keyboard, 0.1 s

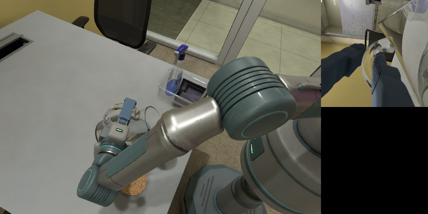R -32 506 390, 19 0 98, -18 98 3, 17. Camera 726, 10 78 61, 99 -13 0

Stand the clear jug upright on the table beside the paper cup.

> a2 r2 w3 q1 l2 x17
